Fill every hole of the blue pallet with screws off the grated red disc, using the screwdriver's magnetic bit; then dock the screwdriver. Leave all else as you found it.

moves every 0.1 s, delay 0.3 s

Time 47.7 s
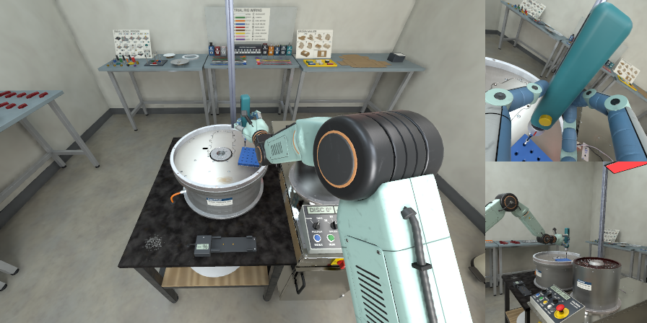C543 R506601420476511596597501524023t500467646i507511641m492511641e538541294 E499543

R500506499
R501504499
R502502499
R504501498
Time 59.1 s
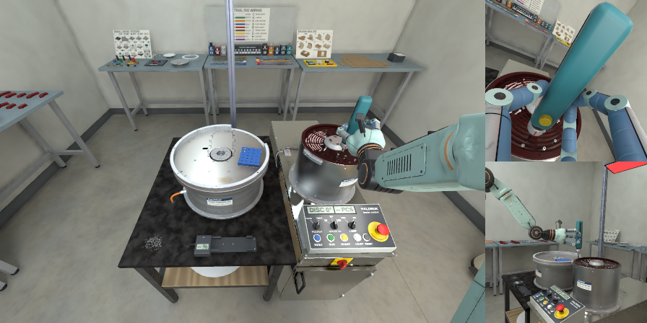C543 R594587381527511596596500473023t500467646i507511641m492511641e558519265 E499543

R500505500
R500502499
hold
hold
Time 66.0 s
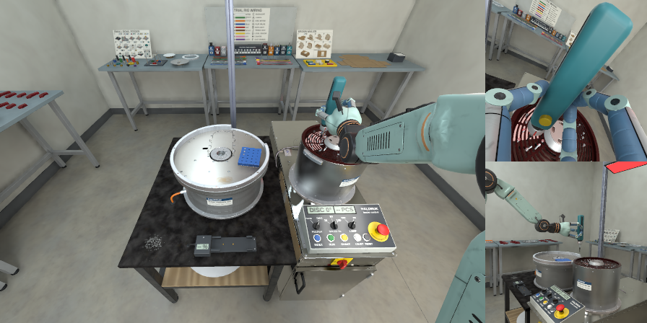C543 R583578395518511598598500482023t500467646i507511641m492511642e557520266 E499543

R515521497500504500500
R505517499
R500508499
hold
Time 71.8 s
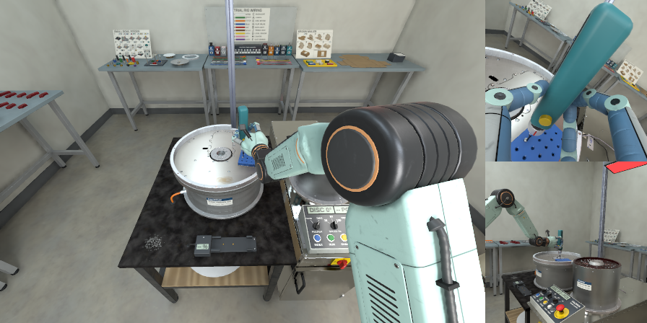C543 R505605405473512596596500527023t500467646i507511641m492511642e539535289 E499543

R512486499
R514476499500502501500
R520466498500504500500
R528462497500505500500
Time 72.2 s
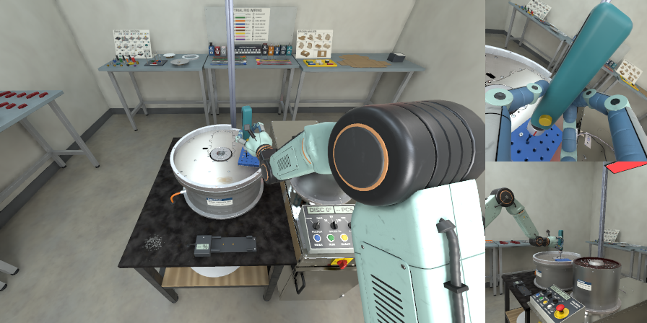C543 R509604405473512596596500527023t500467646i507511641m492511642e541533287 E499543

R537467497500506500500
R544474497500508500500
R548480497500509500500
R550483496500509500500
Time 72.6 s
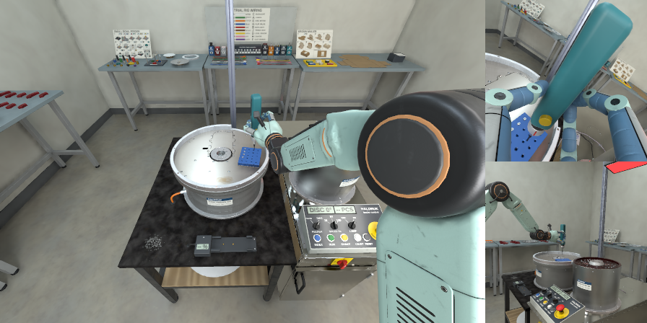C543 R519590404479512597598500521023t500467646i507511641m492511642e546526277 E499543

R550487496500509500500
R551488496501510500500
R551491496501510500500
R551493496500510500500
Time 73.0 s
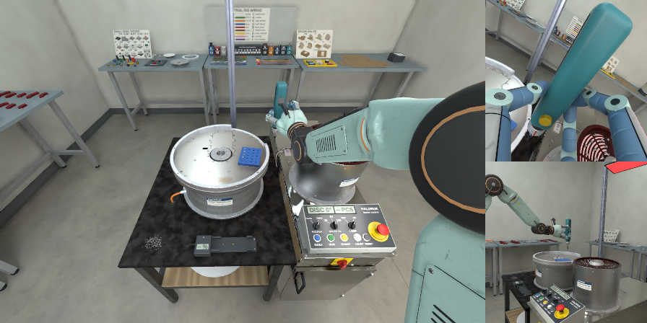C543 R541582402491512599600500509023t500467646i507511641m492511642e550522271 E499543

R552495496500510500500
R551497496500510500500
R551498496500510500500
R551499496500510500500
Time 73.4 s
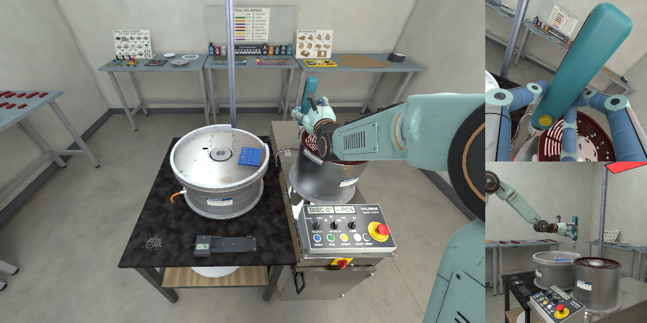C543 R564578400506511599600500494023t500467646i507511641m492511642e554521268 E499543

R552499496500510500500
R551501496500509500500
R543511497500508500500
R532520498500506500500
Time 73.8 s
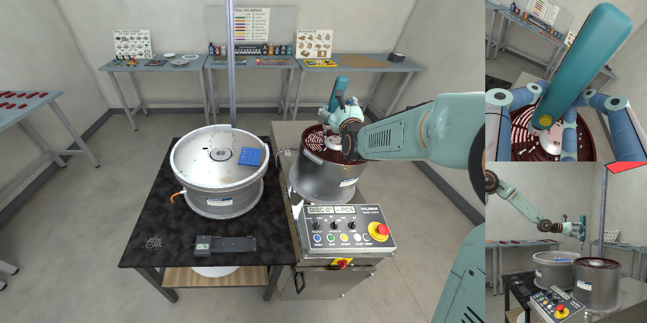C543 R587578398520512597598500480023t500467646i507511641m492511642e558521269 E499543

R517521499
R505517499501502500500
R500509499
hold
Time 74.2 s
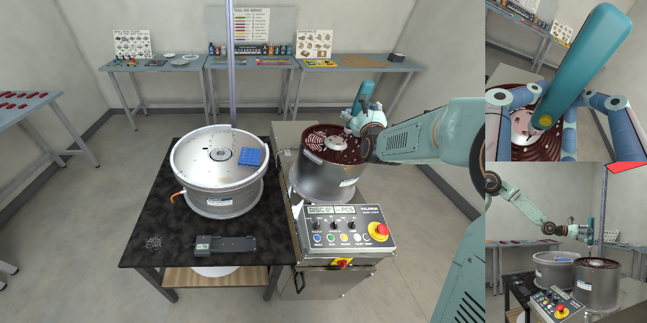C543 R604583397529512595596500471023t500467646i507511641m492511642e562524274 E499543

hold
R499506500
R498512500
R499512500
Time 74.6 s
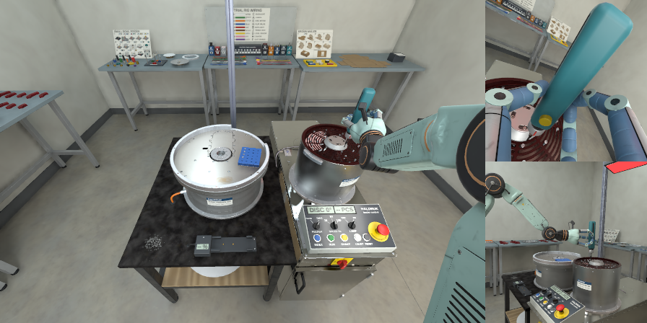C543 R604587397530511595595500470023t500467646i507511641m492511642e562525275 E499543

R500508500
R500505500
R500503500
hold
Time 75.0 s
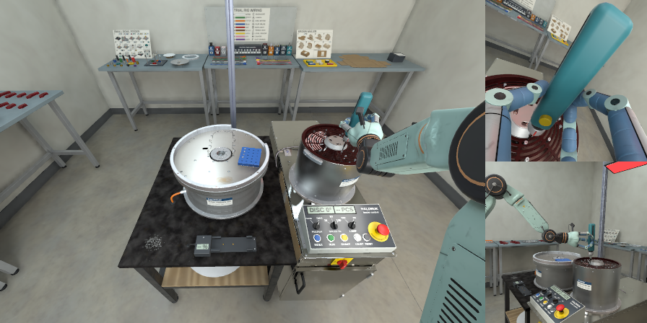C543 R604591397530511595595500470023t500467646i507511641m492511642e563527277 E499543

hold
R500497500
R500492500
R500482500
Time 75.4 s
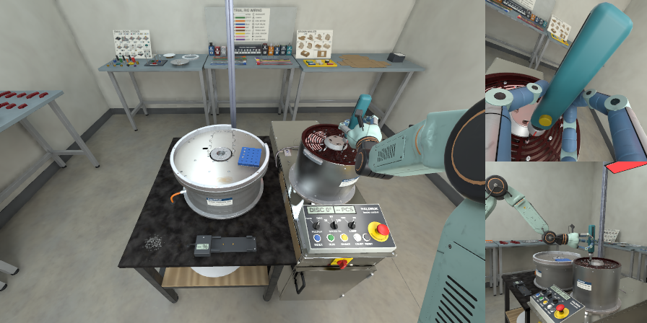C543 R604592397530511595595500470023t500467646i508511641m492511642e563527278 E499543

R498474500500499500500
R487470500500497500500
R474472500500496500500
R461482500500494500500
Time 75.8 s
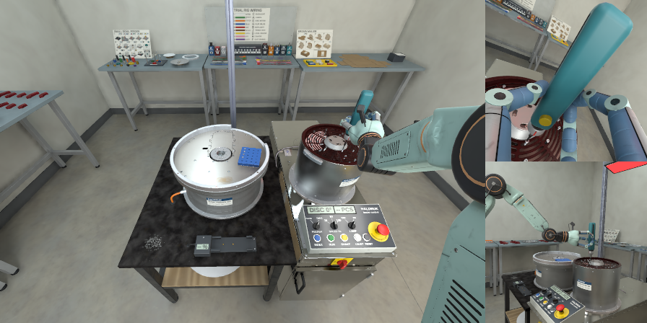C543 R603586397530511595595500470023t500467646i507511641m492511642e562525274 E499543

R453493501500492500500
R450498502500491500500
R449499501500491500500
R450500501500491500500
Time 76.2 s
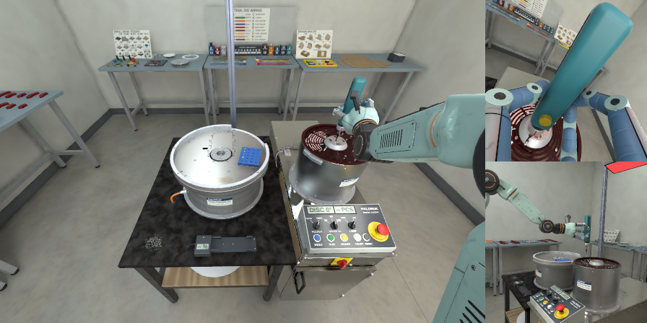C543 R588578397521511597598500478023t500467646i507511641m492511642e558521269 E499543

R450500501500490501500
R450502501500490501500
R450503501500490500500
R450505502500490500500
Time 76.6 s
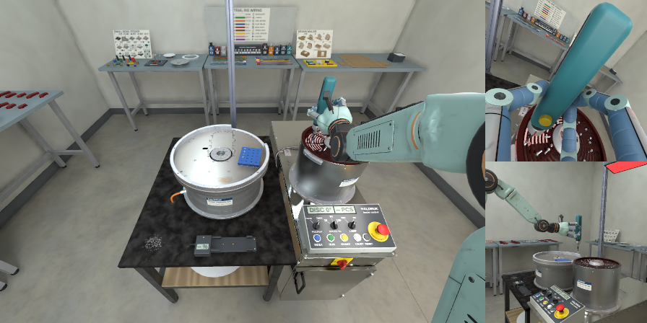C543 R565578398508511599600500492023t500467646i507511641m492511642e554520267 E499543

R450506502500491500500
R450508501500491500500
R451509501500490500500
R451511501500491500500
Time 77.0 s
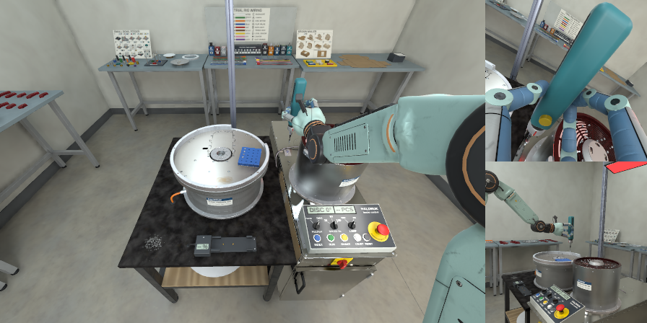C543 R543580399495512599600500505023t500467646i507511641m492511642e550521268 E499543

R451512501500491500500
R452513501500491501500
R455516501500492501500
R466524500500494500500
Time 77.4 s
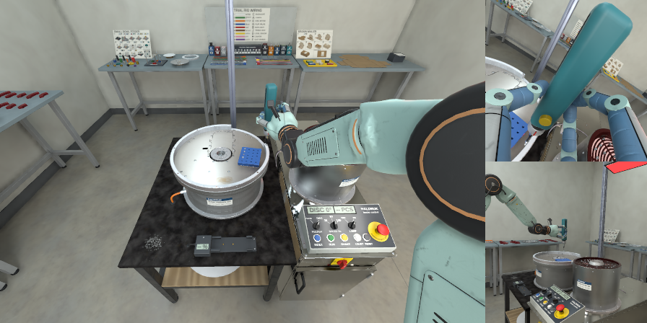C543 R521585400482512598598500519023t500467646i507511641m492511642e546523273 E499543

R478530500500495500500
R490526500
R497517500
R500508499
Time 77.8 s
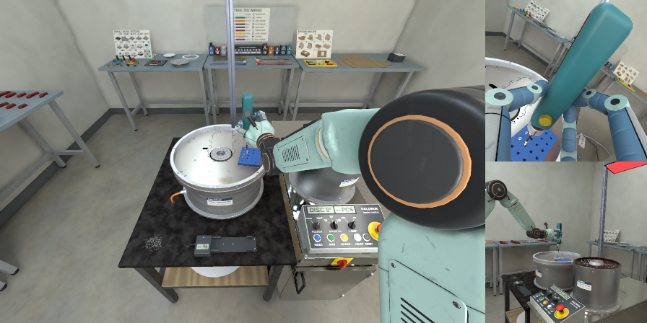C543 R506595400473512595596500528023t500467646i507511641m492511642e541528281 E499543

hold
hold
hold
R496500501
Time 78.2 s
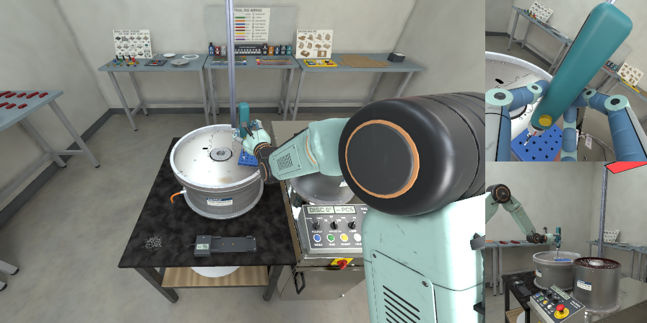C543 R505600400472512595596500528023t500467646i507511641m492511642e540531283 E499543

R493501501
R494503501
R497503501
R499504500
R500505500
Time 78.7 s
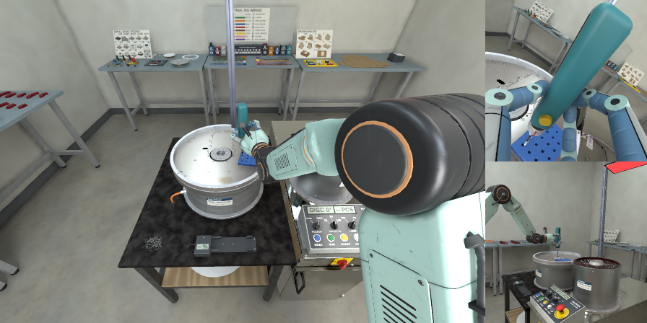C543 R503601401472512595596500528023t500467646i507511641m492511642e539531284 E499543

R500506500
R500507500
R500506499
R500504499
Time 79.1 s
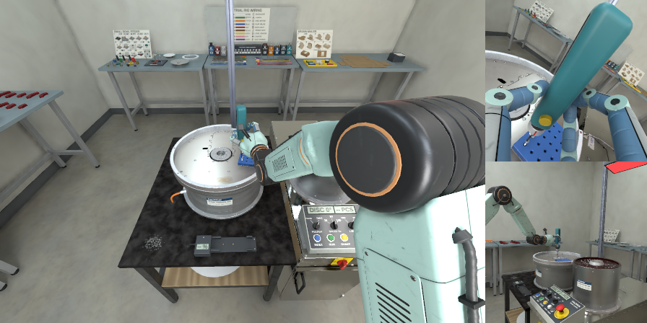C543 R502603401472512595596500528023t500467646i507511641m492511642e539533285 E499543

R502502499
R504501499
R507500499
R509500499
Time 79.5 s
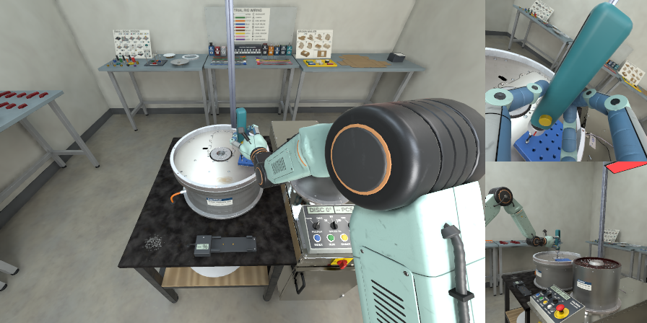C543 R503605401472512595596500528023t500467646i507511641m492511642e538534287 E499543

R510499498
R510495498
R511485498500501500500
R513475498500503500500
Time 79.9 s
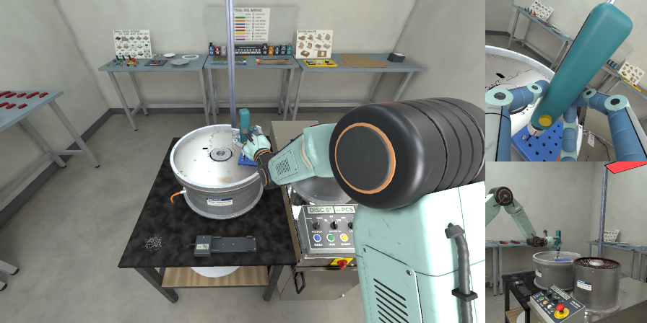C543 R506605400472512595596500528023t500467646i507511641m492511642e540533286 E499543

R520466498501504500500
R529462497500505500500
R539466496500507500500
R546473496500508500500
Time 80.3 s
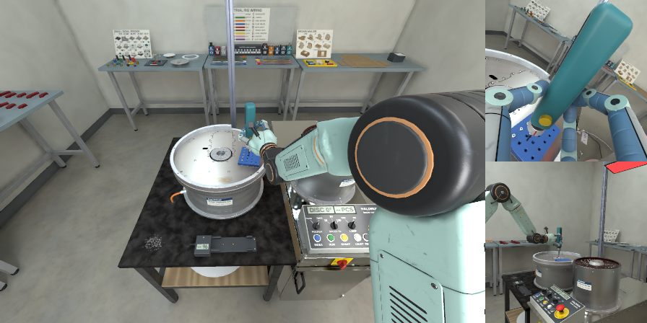C543 R513596399475511596597500525023t500467646i508511641m492511642e543528280 E499543

R549481496500509500500
R551484495500510500500
R551486495500510500500
R552488495500510500500
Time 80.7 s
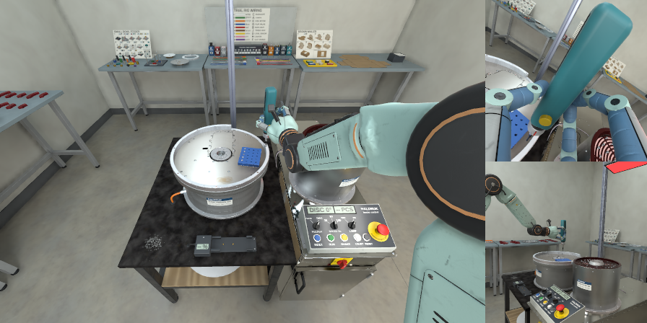C543 R532584397486512598599500514023t500467646i507511641m492511642e548521270 E499543

R552491495500510500500
R553493495500511500500
R552496495501511500500
R552497495501510500500
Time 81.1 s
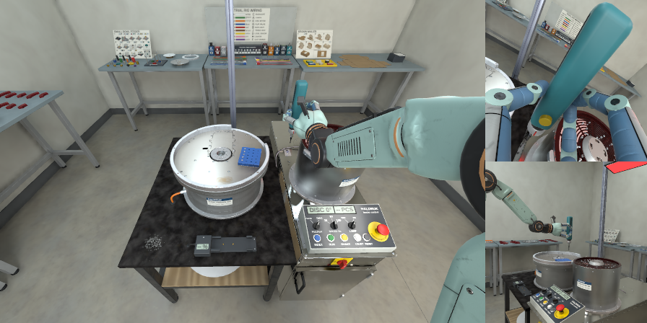C543 R555579395500512599600500500023t500467646i508511641m492511642e552519265 E499543

R553499495500510500500
R553499495500511500500
R553500496500511500500
R551502496500510500500
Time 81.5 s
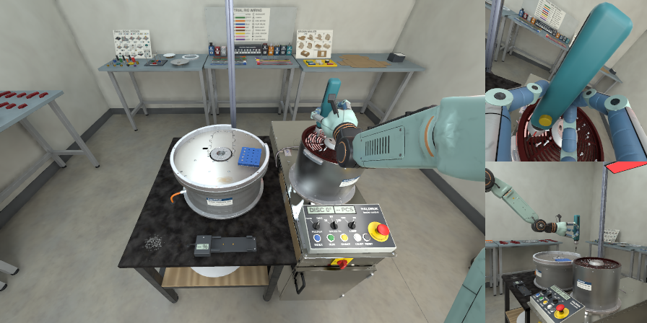C543 R578578392515511598599500485023t500467646i508511641m492511642e555518264 E499543

R544510496500508500500
R533519496500506500500
R518521498500504500500
R506517500
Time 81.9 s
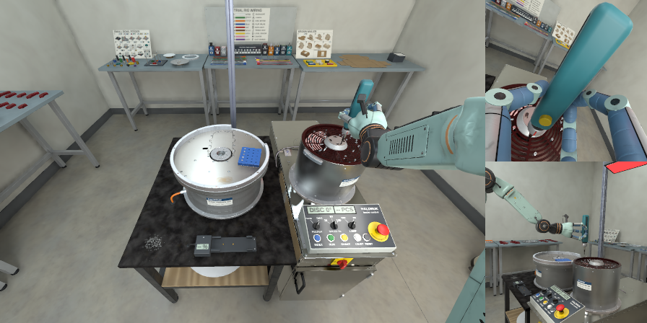C543 R600580390528511595596500471023t500467646i508511641m492511642e559520266 E499543

R500510500
hold
hold
hold
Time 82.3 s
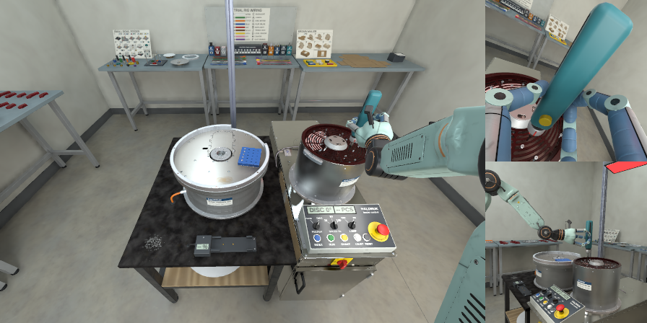C543 R605587390532511594595500468023t500467646i508511641m492511642e562523271 E499543

R499505499
R499511498
R499511499
R500508500
R500505500
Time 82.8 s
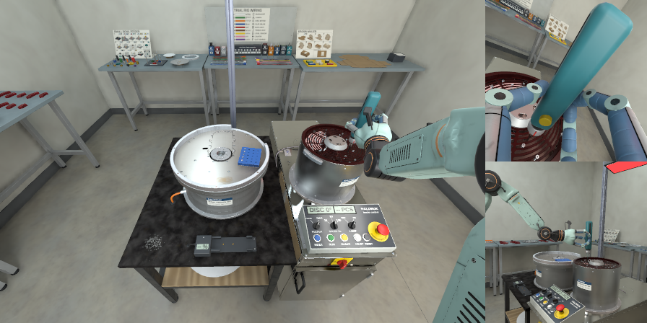C543 R605589390532512594595500468023t500467646i507511641m492511642e562523272 E499543

R500503500
hold
R500499499
R500496500
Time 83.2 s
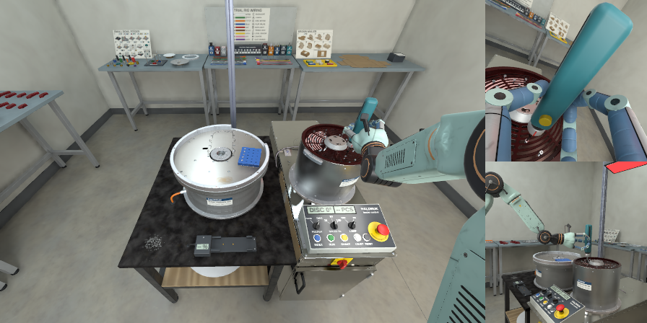C543 R605592390532511594595500468023t500467646i508511641m492511642e563524274 E499543

R500492500
R500482500
R498473500
R485469504500497500500
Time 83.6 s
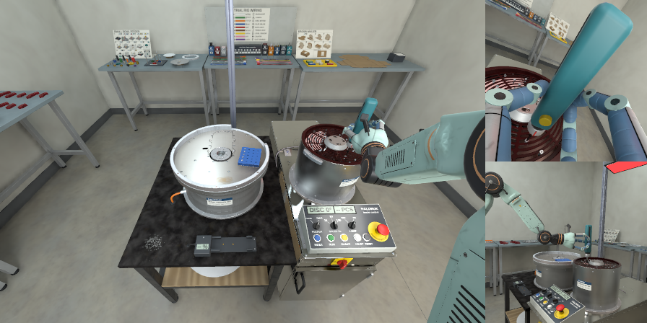C543 R605591390532512594595500468023t500467646i507511641m492511642e562524273 E499543

R470473509500494500500
R458483513500492500500
R452494514500491500500
R450499514500491500500
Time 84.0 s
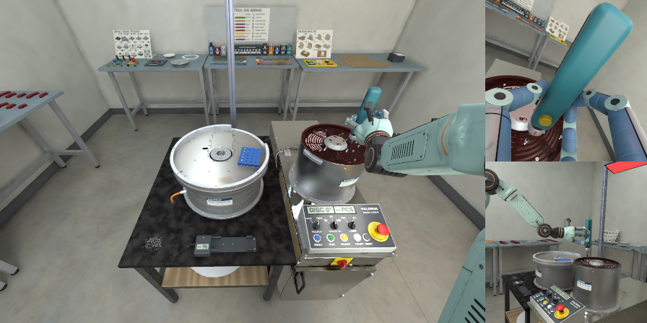C543 R600580391529511595596500471023t500467646i508511641m492511642e559520267 E499543

R449500515500490500500
R448501515500490501500
R448502515500490501500
R448503515501490500500
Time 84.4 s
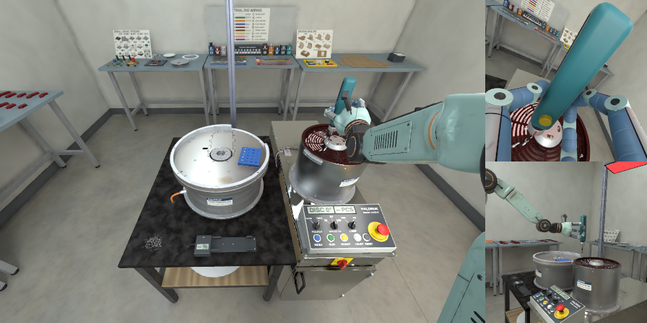C543 R579578397517512598599500483023t500467646i508511641m492511642e555520268 E499543

R449505515500490500500
R449507515500491500500
R450510514500491500500
R450511514500491500500
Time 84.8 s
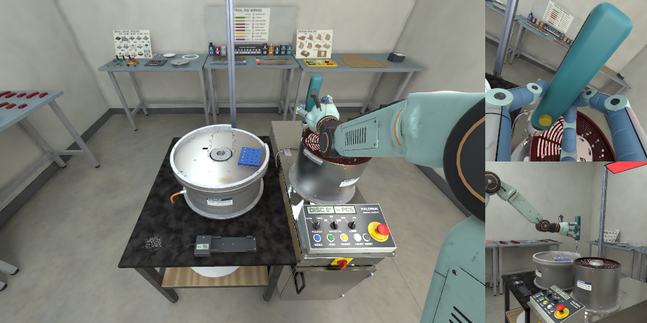C543 R556579404502512599600500498023t500467646i507511641m492511642e552523272 E499543

R451512514500491500500
R450514514500492500500
R452517514500492501500
R463524511500494501500
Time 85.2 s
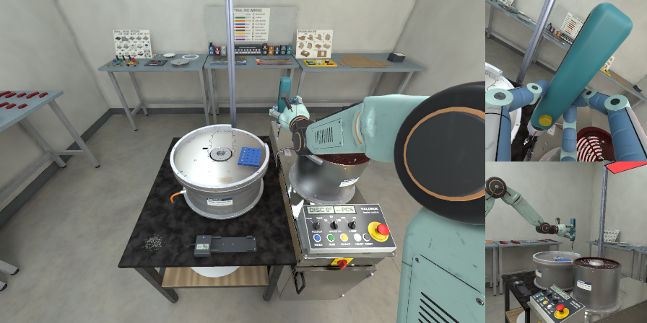C543 R534583411490512599599500510023t500467646i508511641m492511642e547527280 E499543

R475531507501496500500
R487528503
R496520500500499500500
R500510499
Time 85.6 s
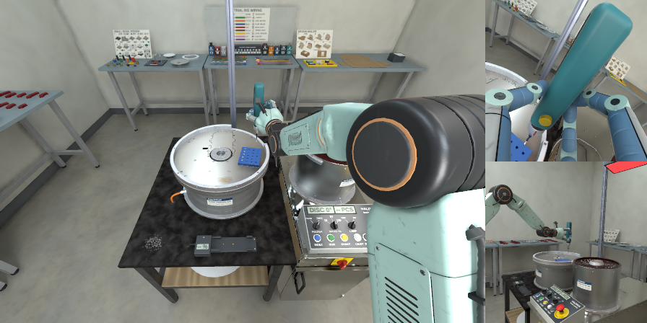C543 R516592417480512597598500520023t500467646i508511641m492511642e542535289 E499543

hold
hold
hold
R497500503
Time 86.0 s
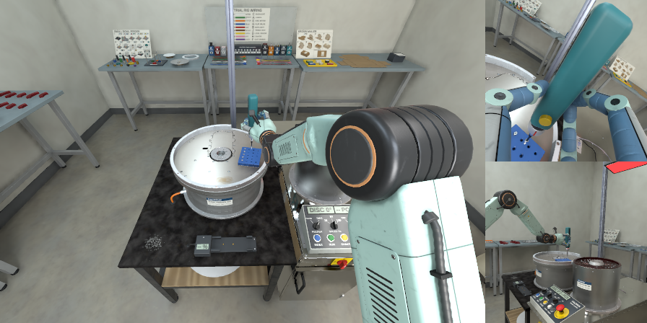C543 R513600417479512597598500521023t500467646i508511641m492511642e541538292 E499543

R494501505
R494503504
R497504502
R499504501
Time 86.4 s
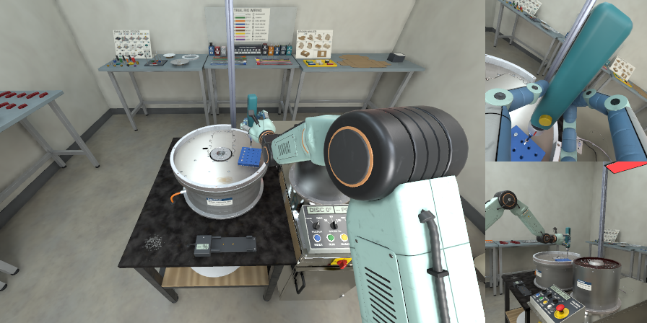C543 R512600418479512597598500521023t500467646i508511641m492511642e540539292 E499543

R500504500
R500506500
R500508500
R500507500
